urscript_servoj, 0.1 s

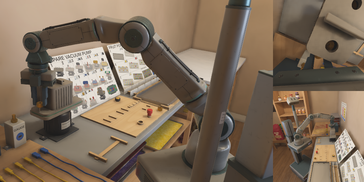R joints -60 42 -11 65 8 73 76, 427 510 164, 0 0 -100, -44 -90 0, 25. Torso joints 448. Base. Camera -482 594 563, 82 -44 -35, -44 -89 9
servoj([-1.0452, 0.7379, -0.1856, 1.1408, 0.1328, 1.2711, 1.3203])
rq_move(198)
set_torso([0.448])
set_base([0.000, 0.000, 0.0000])

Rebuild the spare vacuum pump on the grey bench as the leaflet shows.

servoj([-1.0452, 0.7408, -0.1848, 1.1540, 0.1333, 1.2550, 1.3190])
rq_move(255)
set_base([0.000, 0.000, 0.0002])
